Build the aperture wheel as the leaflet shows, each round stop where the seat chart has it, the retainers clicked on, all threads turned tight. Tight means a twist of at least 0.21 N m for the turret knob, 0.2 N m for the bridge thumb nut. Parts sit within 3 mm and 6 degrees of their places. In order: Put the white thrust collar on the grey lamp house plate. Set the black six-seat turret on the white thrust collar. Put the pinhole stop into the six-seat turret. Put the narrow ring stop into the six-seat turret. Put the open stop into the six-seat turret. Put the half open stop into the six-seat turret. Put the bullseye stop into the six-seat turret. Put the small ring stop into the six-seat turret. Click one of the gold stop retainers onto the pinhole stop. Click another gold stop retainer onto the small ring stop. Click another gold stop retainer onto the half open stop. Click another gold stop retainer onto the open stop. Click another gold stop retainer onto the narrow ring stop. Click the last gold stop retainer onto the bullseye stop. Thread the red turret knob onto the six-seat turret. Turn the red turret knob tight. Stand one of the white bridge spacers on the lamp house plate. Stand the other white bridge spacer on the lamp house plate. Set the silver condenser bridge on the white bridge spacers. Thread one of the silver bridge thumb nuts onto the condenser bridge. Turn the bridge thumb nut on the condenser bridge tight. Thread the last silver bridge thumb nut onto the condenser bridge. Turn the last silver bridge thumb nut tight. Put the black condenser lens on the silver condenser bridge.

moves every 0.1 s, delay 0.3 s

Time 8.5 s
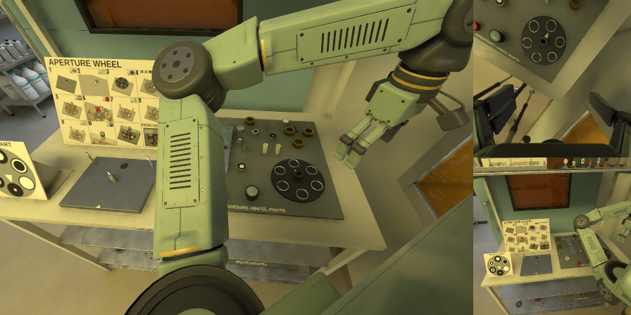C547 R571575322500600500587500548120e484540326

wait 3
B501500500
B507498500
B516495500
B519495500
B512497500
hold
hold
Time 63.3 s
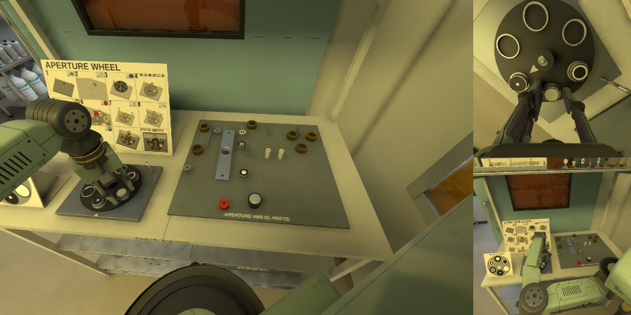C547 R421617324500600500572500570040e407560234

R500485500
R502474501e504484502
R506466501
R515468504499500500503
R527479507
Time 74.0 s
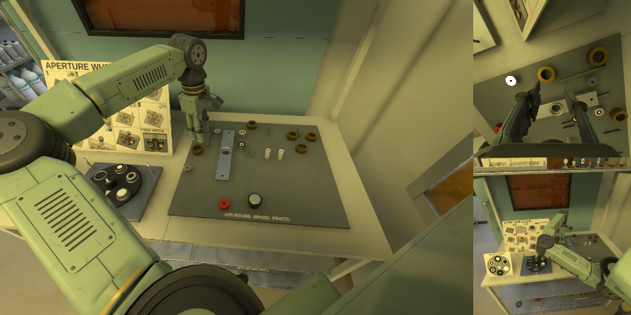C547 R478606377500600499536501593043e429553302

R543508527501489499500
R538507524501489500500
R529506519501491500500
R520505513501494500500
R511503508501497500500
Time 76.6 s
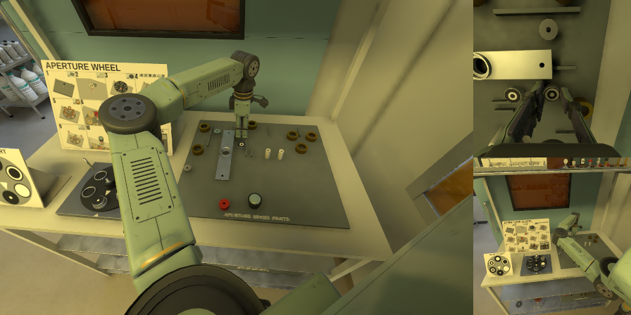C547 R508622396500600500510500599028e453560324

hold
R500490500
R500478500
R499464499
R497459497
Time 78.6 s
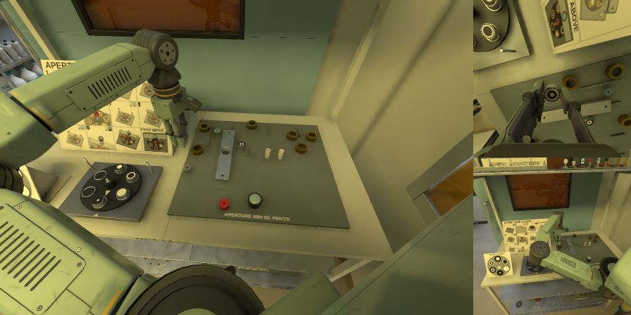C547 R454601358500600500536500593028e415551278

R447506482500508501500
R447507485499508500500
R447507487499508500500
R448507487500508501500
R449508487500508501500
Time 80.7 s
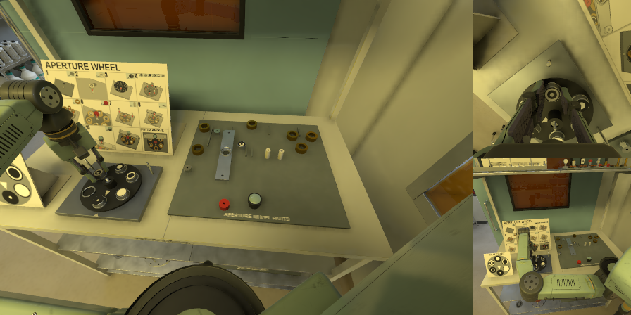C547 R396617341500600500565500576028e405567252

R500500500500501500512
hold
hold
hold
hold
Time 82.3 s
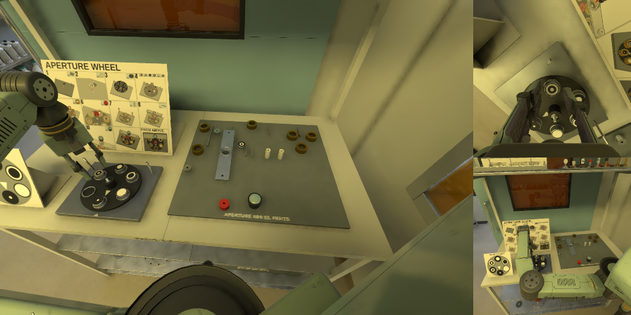C547 R396610341500600500566500575040e406564252

R511489504
R514492505500499499500
R516495505500499499503
R518497506500498500500
R519499506500495500500
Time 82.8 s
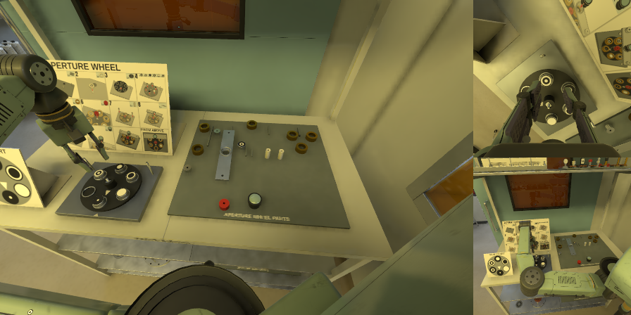C547 R402604343500600500565500576040e407560254

R520501507500493500500
R520501507500491500500
R520501507500488500500
R520501507500486500500
R521502507500484500500
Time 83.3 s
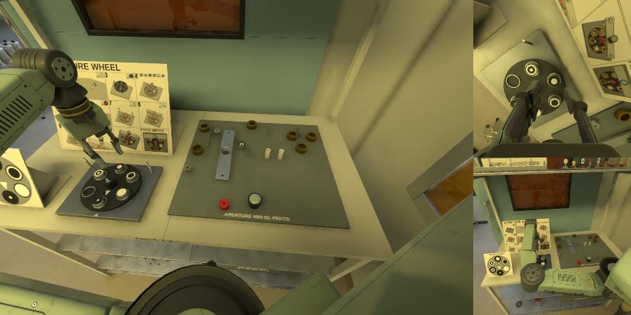C547 R412603346500600500557500582043e407559257

R521502507500482500500
R520501507500481499500
R521500507500481499500
R521501507500482500500
R520501506500482500500
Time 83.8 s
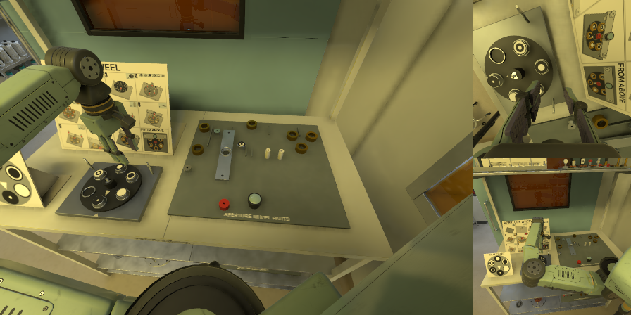C547 R423604350500600500529500596043e409556262

R520501507501482500500
R520501507501481500500
R520501506500481500500
R521501507500481499500
R521501507500481500500
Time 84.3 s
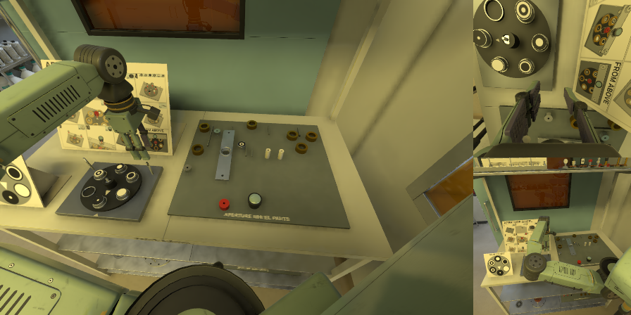C547 R434604354500600500494500600043e411553267

R520501507500481500500
R520501507500481500500
R520501507500482499500
R521501507500482500500
R521501507500481500500e505500513
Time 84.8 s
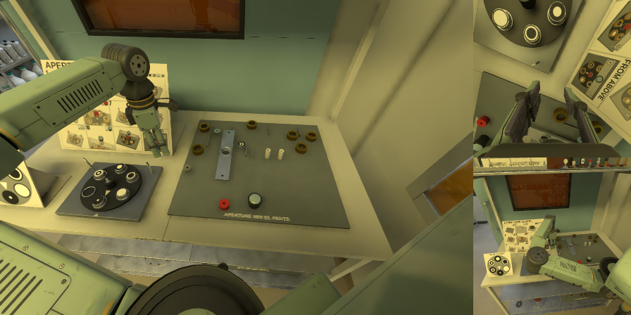C547 R445605358500600500459500591043e414550273

R520501507500481500500e503508515
R520502507500481500500
R520501507501482500500
R521500506501481500500
R520501506500481500500
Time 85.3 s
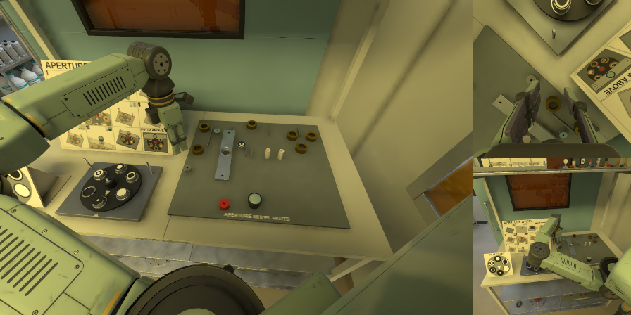C547 R457606361500600499430500571043e417550281

R520502507500482499500e506504515
R520501507500482499500e504511516
R520501507500481500500e507506516
R521501507500481500500
R521501507500481500500
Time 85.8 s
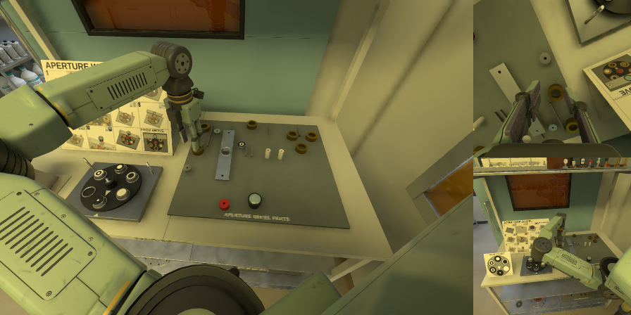C547 R468607365500600500410500543043e420550288

R520501507500481500500
R521501507500481500500e509502514
R521501507500481500500e507510516
R520502507500481500500e509506515
R520501507501481500500e512497513
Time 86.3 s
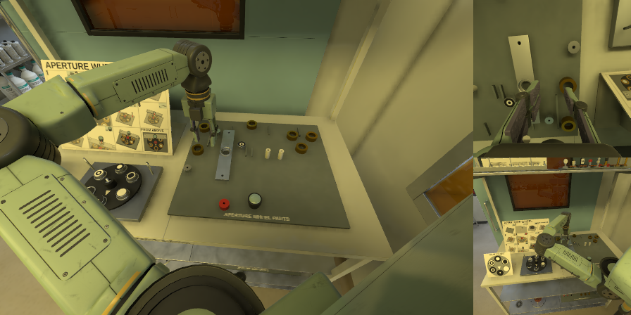C547 R479607369500600500400500508043e426549296

R520501506501482500500e512495511
R521501506500482500500
R521502507500481500500
R520501507500481500500e512500513
R519500506500481500500e509510514
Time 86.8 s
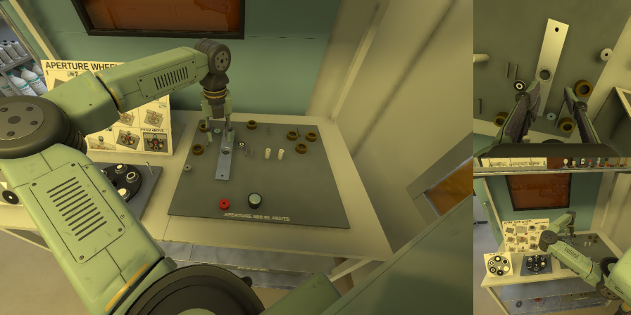C547 R490608373500600500404500473043e432549303

R518501506500481500500e509510513
R516502506500482500500
R515502505500482500500
R514502504501483500500
R512503504501485500500
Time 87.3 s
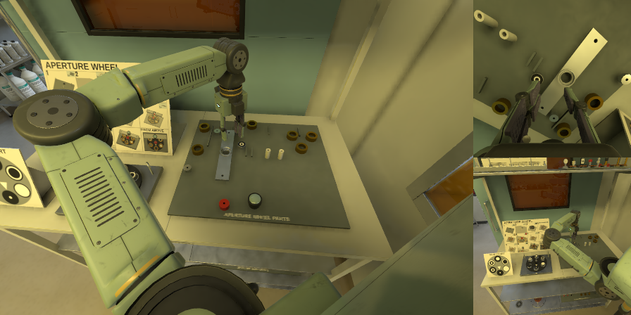C547 R500608376500600499419499441043e438551310

R509504503500488500500
R507504503500490499500
R506505502500493499500
R504505501500495500500
R502504501500497500500
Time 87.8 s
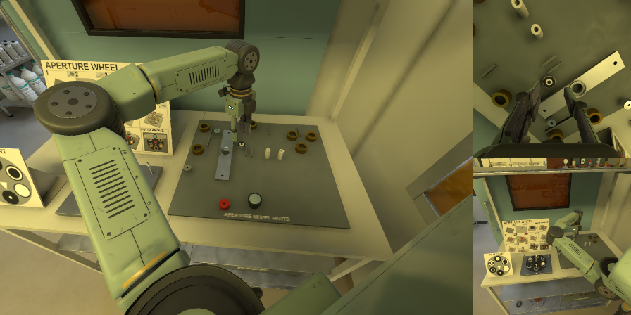C547 R506610378500600500437500422043e443550313

hold
hold
hold
R500510499
R500519498
R500523499
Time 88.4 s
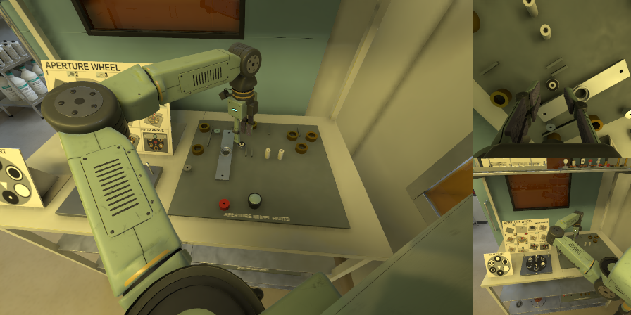C547 R507612379500600500441500419043e443550314

R500520500
R500513500
R500505500
hold
hold
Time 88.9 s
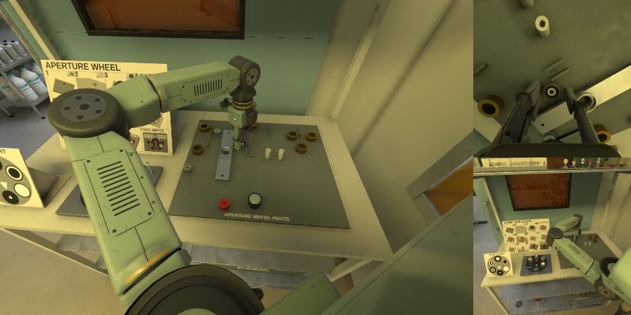C547 R507621378500600500441500419043e442554315

R500500500500500500476
hold
hold
hold
hold
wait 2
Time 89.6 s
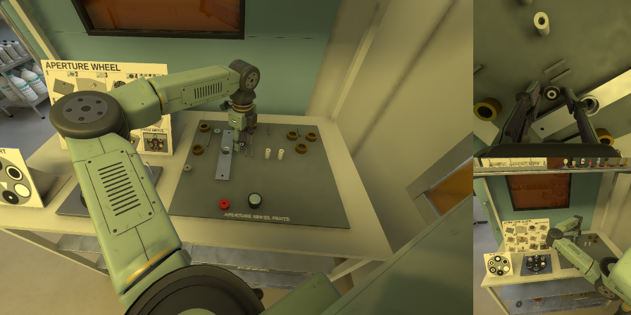C547 R507622378500600500441500419038e442554315

hold
hold
hold
hold
hold
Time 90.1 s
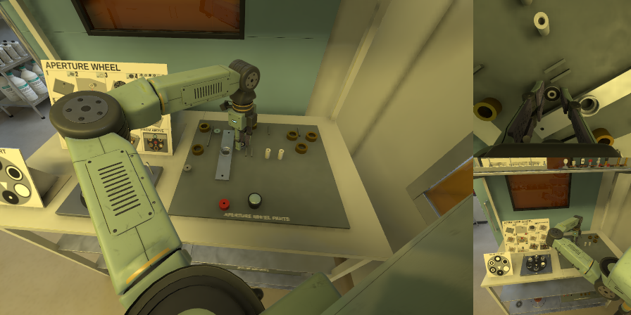C547 R507622378500600500441500419028e442554315

R500491500
R499480499
R498469499
R495463498
R486466493e492489489
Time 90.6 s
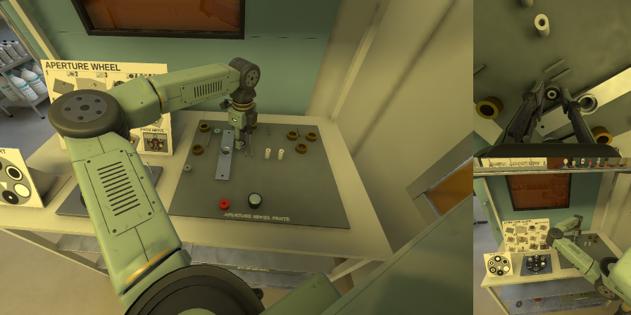C547 R507618378500600500441500419028e442552314

R475474488e481502485
R464486483500504500500e472508479
R456494480499507500500e468507472
R454499479499512500500e469506469
R453500479499516501500e471507467
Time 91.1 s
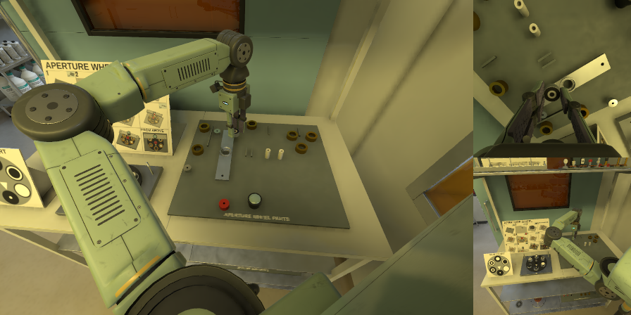C547 R496603373500600501439501420028e435550307

R454500479500517501500e474505466
R453500478500518500500e476500462
R454500478499519500500e478503463
R455500479499519500500
R453500479499519501500
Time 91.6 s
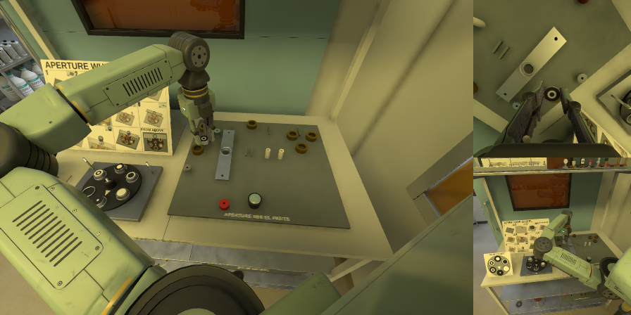C547 R471602361500600501419501441028e419552287

R453500478500519501500
R454500479500518500500
R453500479500519500500
R454500479499519500500e492503467
R455500479499518501500e495499469
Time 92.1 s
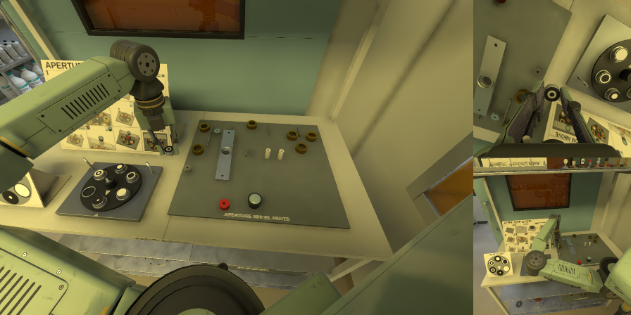C547 R446602350500600501404500472028e410557268

R454500479500518501500e498492467
R453500479500519500500e499494469
R453499478500519500500
R456500479500519501500
R456502480500519501500e501496477
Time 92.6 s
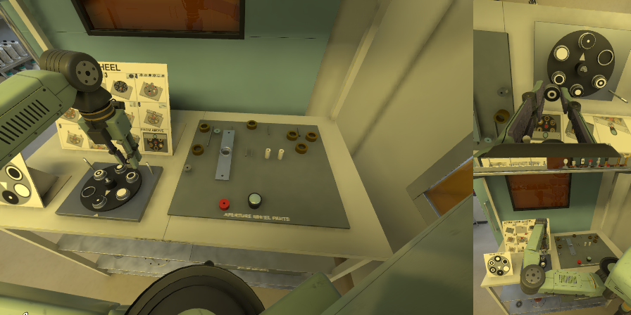C547 R421602338500600500400500507028e407557250

R457505480500519500500e502495479
R466511484500517500500
R476519489500515501500
R488519495500511501500
R496515498500507500500
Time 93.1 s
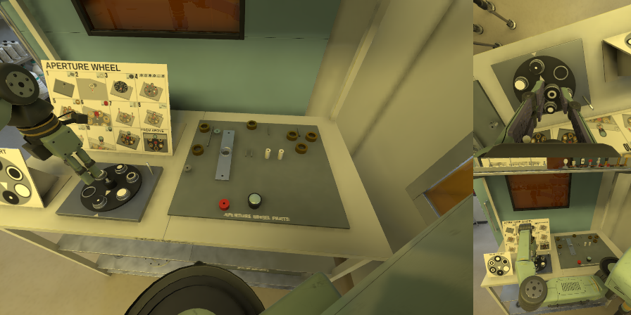C547 R398605327501600500409501541028e407559238

R499508500
R500503500500501500500
hold
hold
R500506500
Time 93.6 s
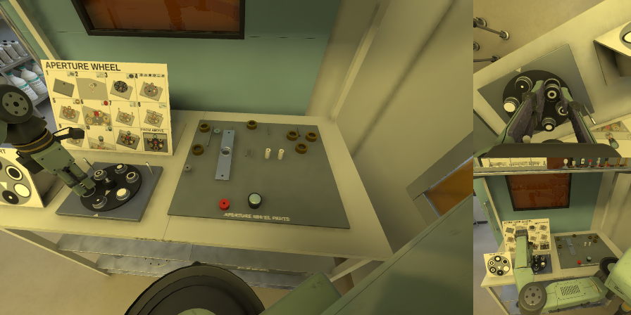C547 R395611325500600500414500551028e406563237

R500513500
R500515500
R500511501
R500505501
hold
hold
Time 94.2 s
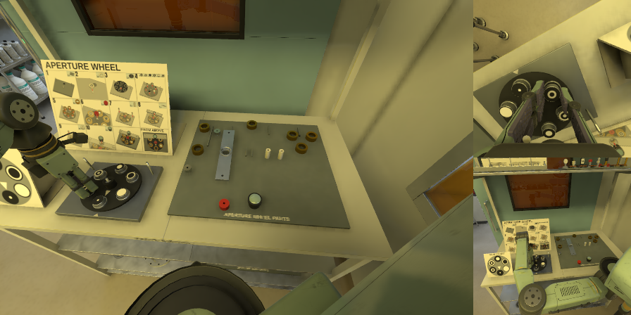C547 R395616325500600500414500551028e406565236

R500500500500500500512
hold
hold
hold
hold
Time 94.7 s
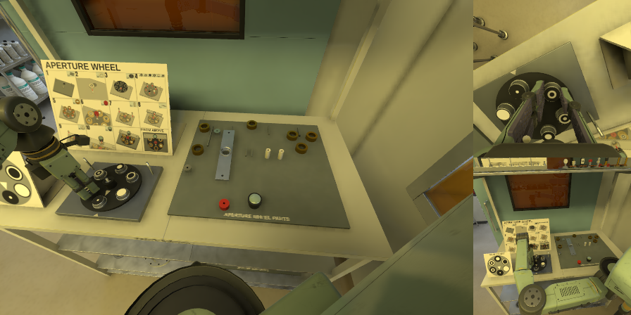C547 R395617326500600500414500551032e406565236

hold
R500495500
R501486500
R505476501
R511469503
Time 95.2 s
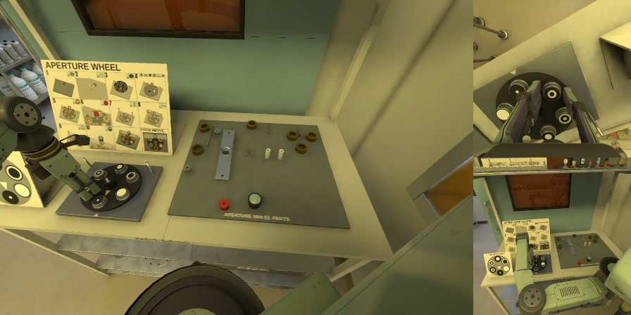C547 R395616326500600500414500551040e406565236

R522472505500501500514
R535481509500502500500
R543492512500505500500
R548497513500510500500
R550499513500513500500
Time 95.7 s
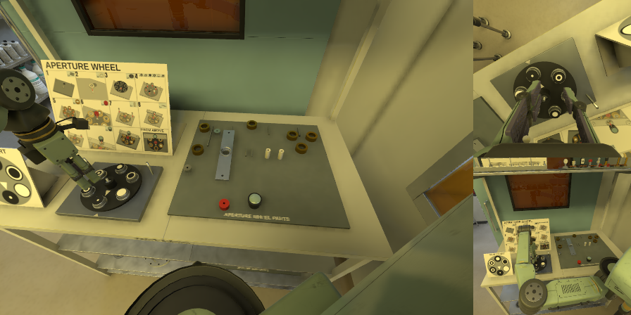C547 R404603328500600500415500552046e407558239

R550500513500514500500
R551501515499516499500
R549502517499516499500
R547503521500515499500
R545505525500515499500
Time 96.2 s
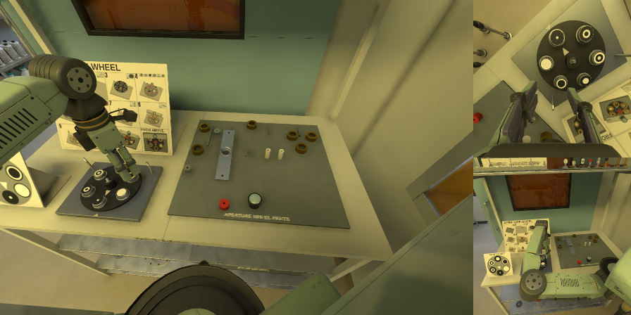C547 R431602336499600500430500571054e408555250

R541507529500516499500
R538508534501516500500
R533510538501515500500
R527511541500515500500
R522511540500515499500
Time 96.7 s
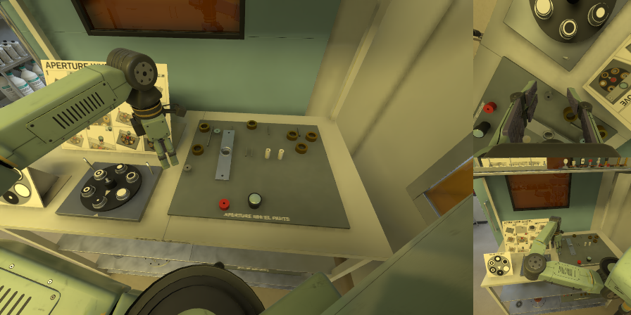C547 R455605350500600500454500589054e412555272

R516511535501515499500
R510509527501513500500
R507506521501510500500
R504503512501505500500
hold
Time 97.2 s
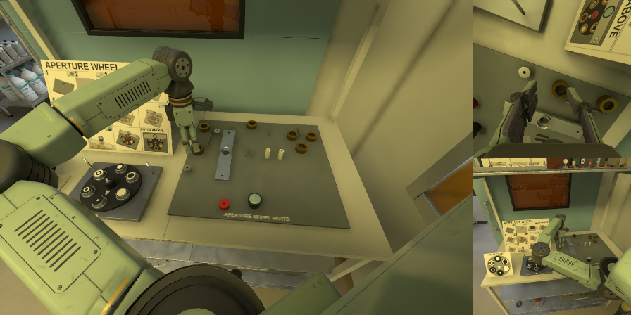C547 R466611370500600499479501598054e420559293

R499500501
R499500500
hold
R500505500
R500515499
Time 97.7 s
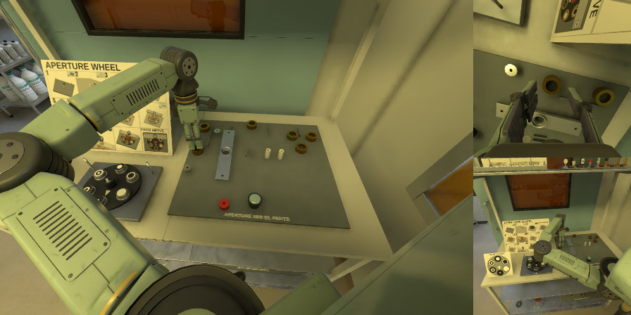C547 R467612373500600500484500599054e421560295

R500521499
R500522500
R501517500
R500509500
R500503500
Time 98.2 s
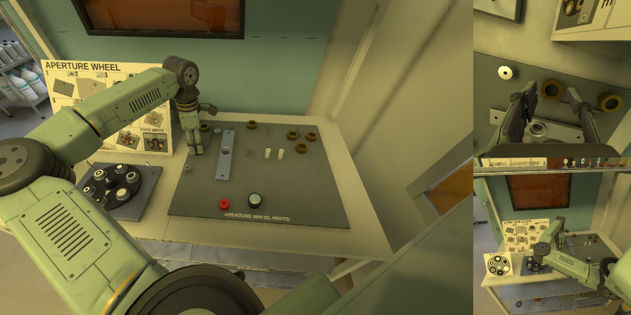C547 R467619372500600500484500599054e420564295

hold
hold
R500500500500500500477
hold
hold
hold
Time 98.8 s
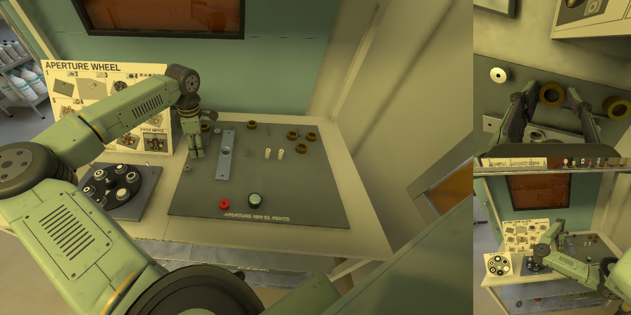C547 R467622372500600500484500599054e420565295

hold
hold
hold
hold
hold
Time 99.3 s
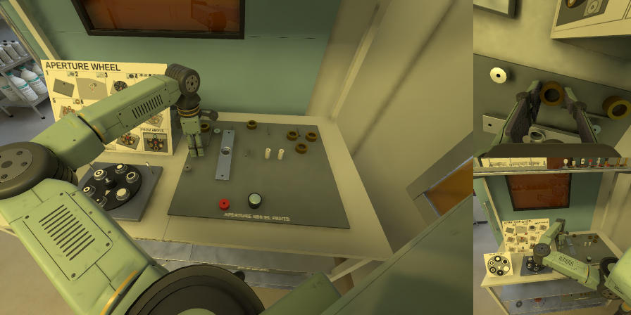C547 R467622372500600500484500599041e420565295

hold
R500490499
R498479496
R492470487
R486467477500501500500
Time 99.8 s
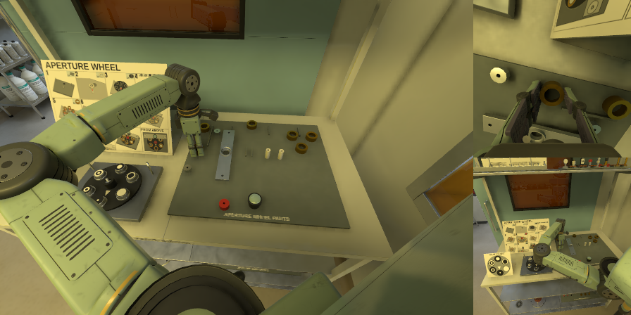C547 R467622372500600500484500599041e420564295

R479470467500504500500
R474478461499507500500
R469486460499511500500
R464490461499515500500
R461493463499517500500e487496451
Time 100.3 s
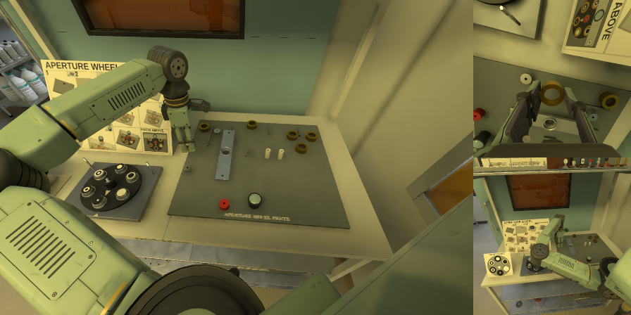C547 R460606361500600501488499599041e414557281

R460495465499517500500e491494453
R459497466499517500500
R457498467499517500500e495501455
R456500469499516500500e499495456
R456500469500516500500e500501459
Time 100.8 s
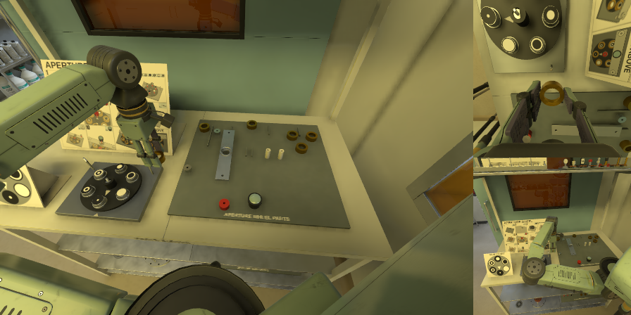C547 R440602341500600500516500599041e407558255

R457501469500517500500e502501461
R458504471500517501500e505496465
R466511477499517501500e503502474
R476518483499516501500
R487520491500512500500
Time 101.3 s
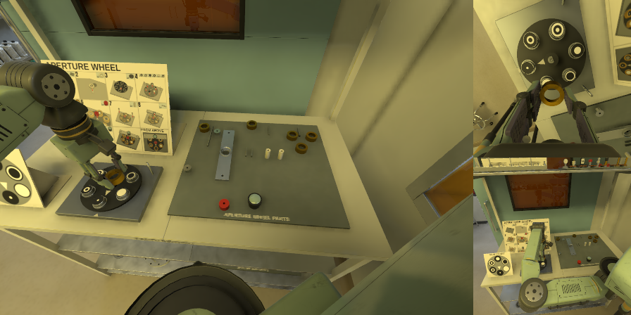C547 R417602323501600500546499589041e408557233

R495516496500509500500
R499508499
hold
R500500500
hold
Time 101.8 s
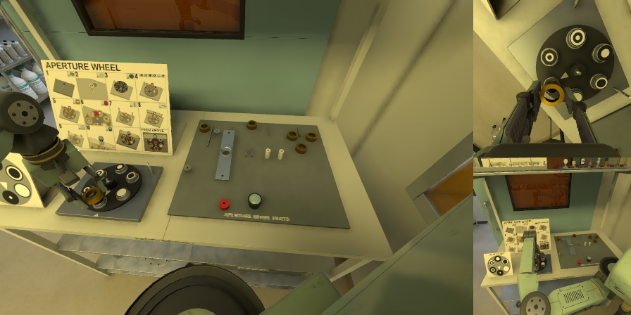C547 R407611317500600500565500576041e408563228

R500501500
R500506501
R499512501
R499513501
R500512501
R500510500
